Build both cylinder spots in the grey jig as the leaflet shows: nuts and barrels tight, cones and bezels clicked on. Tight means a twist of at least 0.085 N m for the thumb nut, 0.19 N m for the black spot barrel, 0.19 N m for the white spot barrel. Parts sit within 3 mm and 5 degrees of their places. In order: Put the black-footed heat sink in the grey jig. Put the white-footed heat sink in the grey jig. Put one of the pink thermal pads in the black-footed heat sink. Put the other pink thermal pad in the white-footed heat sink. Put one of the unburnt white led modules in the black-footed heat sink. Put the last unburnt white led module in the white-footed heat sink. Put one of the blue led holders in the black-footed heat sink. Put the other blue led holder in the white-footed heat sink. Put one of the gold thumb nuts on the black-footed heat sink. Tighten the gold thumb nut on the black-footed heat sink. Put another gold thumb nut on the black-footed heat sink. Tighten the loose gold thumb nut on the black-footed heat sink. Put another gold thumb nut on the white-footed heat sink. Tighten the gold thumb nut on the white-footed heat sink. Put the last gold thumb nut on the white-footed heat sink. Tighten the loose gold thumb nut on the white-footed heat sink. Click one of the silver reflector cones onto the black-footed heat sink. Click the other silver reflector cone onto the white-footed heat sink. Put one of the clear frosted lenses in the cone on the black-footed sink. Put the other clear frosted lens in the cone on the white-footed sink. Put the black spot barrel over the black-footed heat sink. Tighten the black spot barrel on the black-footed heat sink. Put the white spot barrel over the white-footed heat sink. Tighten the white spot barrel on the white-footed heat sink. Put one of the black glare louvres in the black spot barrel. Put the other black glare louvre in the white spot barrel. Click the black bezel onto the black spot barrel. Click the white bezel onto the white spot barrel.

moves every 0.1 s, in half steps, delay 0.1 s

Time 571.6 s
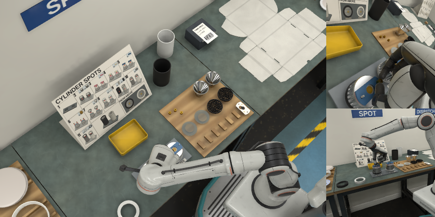C563 R511870367499600499538501593004t524548654i526583656m509564589r486561579l469560572e604786347

Rm500497510r500497508l501497507
Rt501500500i500501500m500499510r500498506l501498504
Rm500500503l501498507
Ri500499500m500500503r500500503l501499506
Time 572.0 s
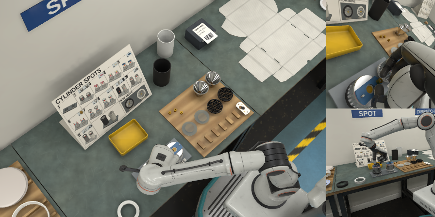C563 R511870367499600499538501593008t524546655i525588657m509561601r486558587l469556578e604786347

Rm500500503
Rr500500503
Rm500501503r500500503l500500501
R504498502500498500500r500500503
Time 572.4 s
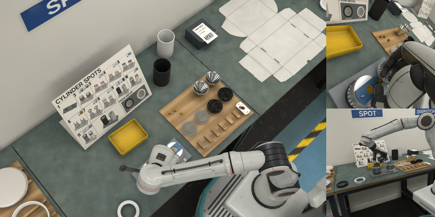C563 R511870367499600499538501593007t524546655i525588657m509561604r486558590l470555584e604786347

R504494502501484498500r500500503
R501490503501466498500r500499502
R501490503500444500500
R503496504498424499500
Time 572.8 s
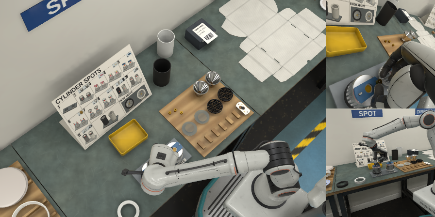C563 R511869367500600500520500598008t524546655i525588657m509562605r486557594l469555584e608785347

R503496504499414502500
R503496504498414504500
R502496501498414504500
R501496503498416504500
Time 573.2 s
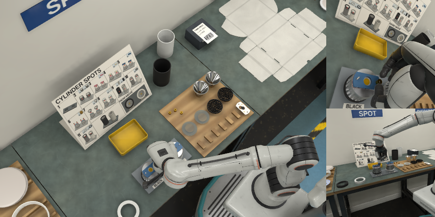C563 R511869368502600499457502590008t524546655i525588657m509562605r486557594l469555584e626779350

R501496503500426504500
R501496503500436504500
R502496501498440504500
R501496503498448504500
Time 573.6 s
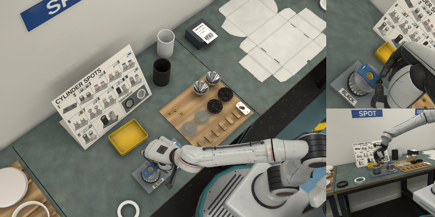C563 R510869368502600500416502554008t524546655i525588657m509562605r486557594l469555584e639778352

R502496505498456504500
R500496504496460503500
R501498503496460503500
R501500503499458502500
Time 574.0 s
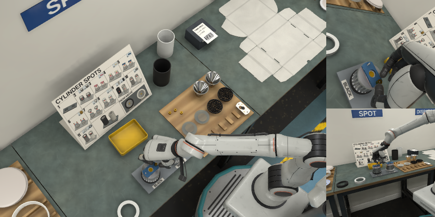C563 R510869368501600500402501521008t524546655i525588657m509562605r486557594l469555584e642778352

R501498503499458502500
R499498502497460501500
R499498502497458501500
R499498502498452499500
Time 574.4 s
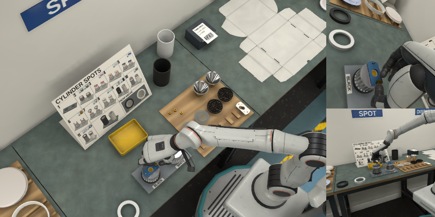C563 R510869368500600501401500489008t524546655i525588657m509562605r486557594l469555584e639778352

R499498502498448499500
R500498500496446500500
R500498500496440500500
R498498499498432499500
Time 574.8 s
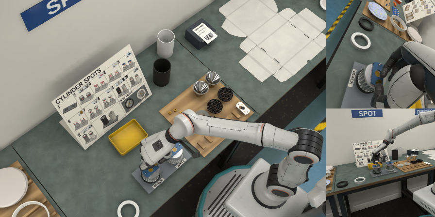C563 R509868368500600500413500451008t524546655i525588657m509562605r486557594l469555584e631778355

R498500499499424497500
R500500500497418496500
R500500500497412496500
R501500498497412496500
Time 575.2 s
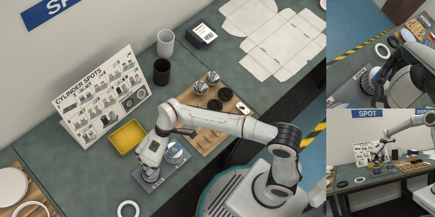C563 R509868368499600501456500410008t524546655i525588657m509562605r486557594l469555584e616782362

R501502498497424496500
R503506499497448496500
R503506499499472497500t500505500i501495500
R503502499499490497500
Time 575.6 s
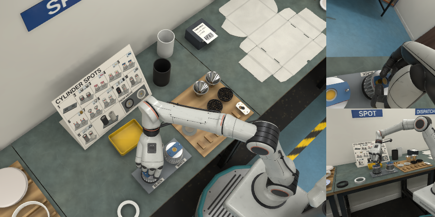C563 R509869367498600500503500400007t524546655i525587657m509562605r486557594l469555584e601789366

Rt500504500i501495500
Rt500499500i500495500
Rt500498500i500495500
Rt500500499i500499499
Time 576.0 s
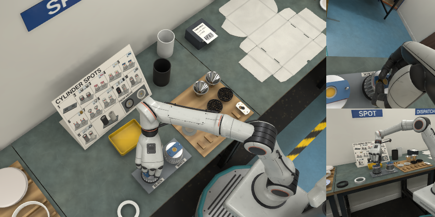C563 R509869367499600499505499400001t524549655i526581657m509562605r486557594l469555584e599790367

Rt501505498i501497497m500500497r500501497l501500498
Rt501509497i501494496m500499495r500500496l501501496
Rt501508496i501493496r500500496
Rt500508497i501492497m500500495r500500496l501501496
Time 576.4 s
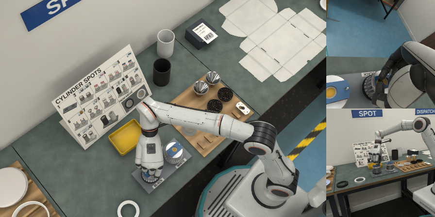C563 R509870367499600499505499400000t525551654i526580656m509561602r486557591l470556581e599790367

Rt501505498i501495498m500500495r500500496l501501497
Rt501504499m500500496r500500496l500501497
Rt500503499i500497499m500501496r499501496l500501497
R502500501500516500500t500502499m500501499r499502498l500500499
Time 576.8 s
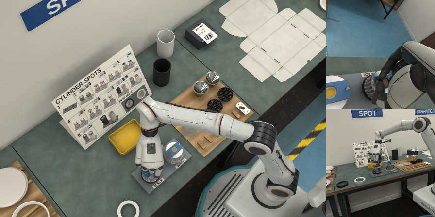C563 R509869367499600499505499400000t525551654i526580656m510561596r486557586l470557577e599790367

R503500504500550500500
R503500504499576502500m499500502r500501501l500499502
R505500504501584503500
R505500504501586503500
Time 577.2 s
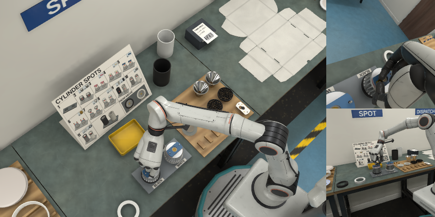C563 R509870367501600499465500406000t524551654i526580656m509562596r486559585l469557577e607786365

R505500503500586504500
R505498503500582504500
R505498503502572505500
R505500503502564505500m500500502r500500501
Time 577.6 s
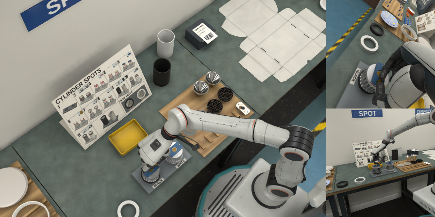C563 R509870368501600499417500445000t524551654i526580656m509562596r486559586l469557578e625780358

R504500500503556504500
R504500500501550503500
R504500500501546503500
R504500500502544501500
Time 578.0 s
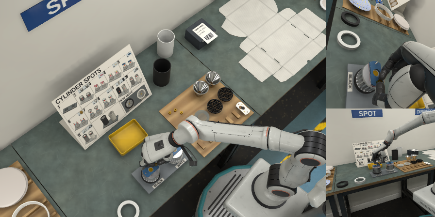C563 R509870368500600498401500484000t524551654i526580656m509562598r486559586l469557578e636778353

R503500499502542501500
R504500497502542501500
R505500498502540501500
R504500500502540501500
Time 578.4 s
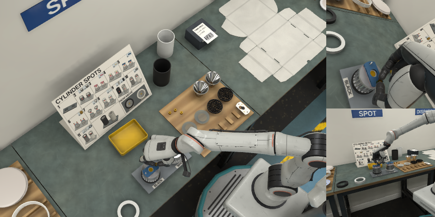C563 R510870368500600498401500517000t524551654i526580656m509562598r486559586l469557578e641778352

R503500499503542499500t502503500
R503500499503546499500
R503500499501548498500
R503502499501550498500i501496498
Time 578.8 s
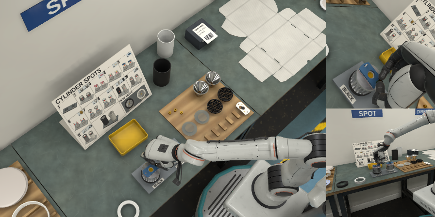C563 R510870368499600498413500549000t524552654i526580657m509562598r486559586l469557578e642778352

R503502499503562499500
R503500499503576499500
R503502499501582498500
R503502499502584496500
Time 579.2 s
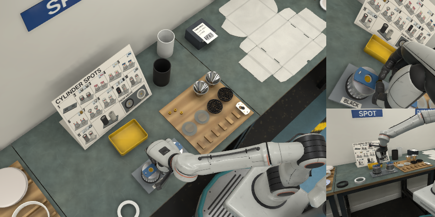C563 R511870368498600499448500585000t525551654i526580656m509562598r486559586l469557578e635778351

R502502496502586496500
R502502496500586496500
R502502496500584496500
R499502497499576497500
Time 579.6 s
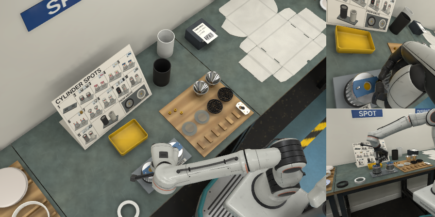C563 R511870367498600499511501599000t525551654i526579656m509562598r486559586l469557578e616781348

R501502498499544497500
R501502498499516497500t500502499i500498499
Rt500501500i500499500
Rt500499500i500501500
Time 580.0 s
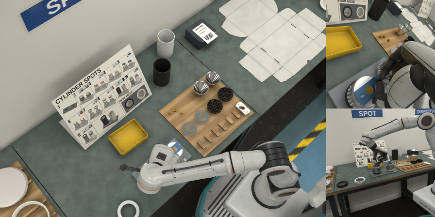C563 R511870367498600499538501592000t524552654i526580656m509562598r486559586l469557578e605786347

Rt500498500i500501500
Rt500497500i500502500
Rt500497500i499503500
Rt500496500i499505500
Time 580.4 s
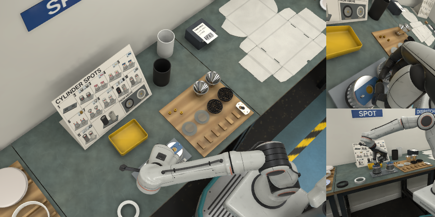C563 R511870367499600499538501592002t524549654i526582656m509562598r486559586l469557578e604786347

hold
Ri500503500m500500501r500500502l500500501
Rm500500503r500500503l500500502
Rm500500503r500498504l500500502
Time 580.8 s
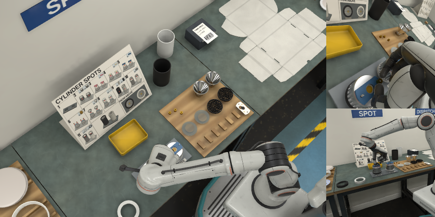C563 R511870367499600499538501592007t524546654i525587656m509562599r486559588l469557579e604786347

Rm500500503r500498504l501500502
Rm500500503r500500503l501500502
Rm500500503r500500503l501500502
Rm500500503l500500502
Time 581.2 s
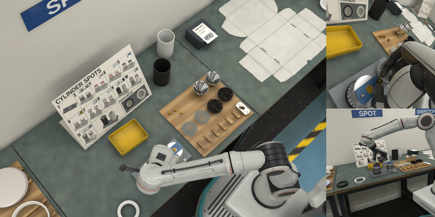C563 R511870367499600499538501592008t524546654i526587656m509562603r486557592l469557582e604786347

R502498501500496500500
R504494502501482498500l500499502
R504492502501464498500
R503492504500442500500l501499501
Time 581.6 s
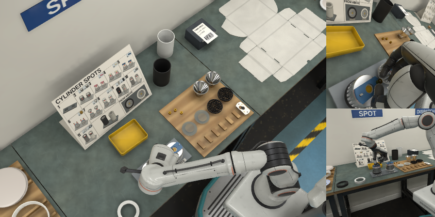C563 R511870367500600499529501596008t524546654i526587656m509562605r486557594l469556584e606785347

R503496504500422500500
R503496504499414502500
R501496503499412502500
R501496503498414504500
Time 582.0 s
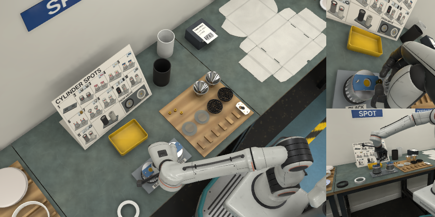C563 R511869368502600499471501596008t524546654i526587656m509562605r486557594l470555585e622780349

R501496503498416504500
R501496503497426505500
R501496503497436505500
R501496503498442504500
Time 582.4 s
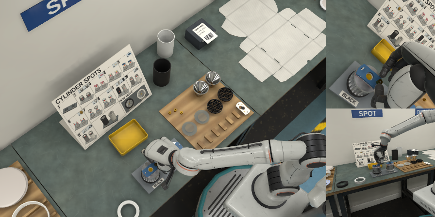C563 R510869368502600499422502562008t524546654i526587656m509562605r486557594l470555585e637778352

R501496503500450504500
R501496503498456504500
R501496503498458504500
R500498504499458502500
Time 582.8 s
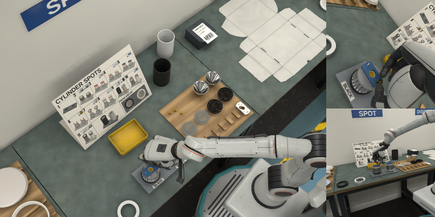C563 R510869368501600500404501528008t524546654i526587656m509562605r486557594l470555585e642778352

R500498504497460501500
R501498503497460501500
R499498502497458501500
R499498502497456501500
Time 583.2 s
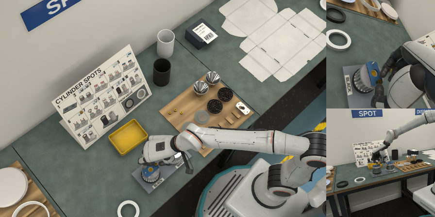C563 R510869368501600500400501496008t524546654i526587656m509562605r486557594l470555585e640778352

R499500502498452499500
R500498500497450501500
R500498500497446501500
R499498502498438499500
